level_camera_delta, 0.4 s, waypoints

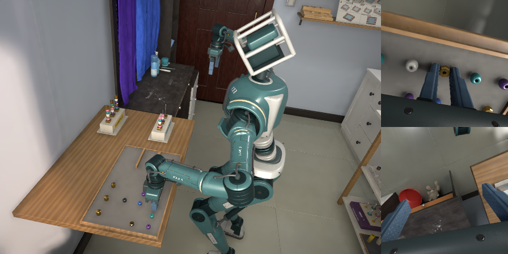R 187 583 1435, 0 100 0, -34 0 -94, 110. L -53 862 699, 1 100 0, -16 0 -99, 17. Base. Camera 883, 6 57 82, 100 -10 0

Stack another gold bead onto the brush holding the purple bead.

L500481509500500500495
